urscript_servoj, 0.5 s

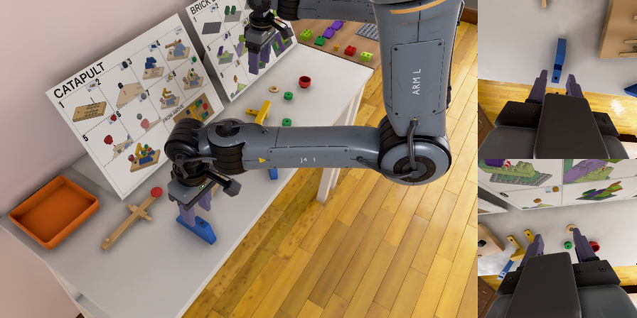R joints -5 1 -7 95 1 -90 6, 400 -203 108, 0 0 -100, 0 -100 0, 60. L joints -23 -7 16 107 -1 -83 -23, 276 320 80, 0 0 -100, -13 -99 0, 40. Torso joints 563. Base. Camera -43 705 782, 33 -59 -73, -87 -50 1
servoj([-0.0869, 0.0117, -0.1218, 1.6640, 0.0099, -1.5761, 0.1124]) # right
rq_move(92) # right
servoj([-0.4004, -0.1146, 0.2765, 1.8664, -0.0196, -1.4497, -0.4080]) # left
rq_move(147) # left
set_torso([0.563])
set_base([0.000, 0.000, 0.0000])

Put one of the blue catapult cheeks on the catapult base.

servoj([-0.3662, -0.1006, 0.2758, 1.7296, -0.0189, -1.3511, -0.4032]) # left
rq_move(255) # left
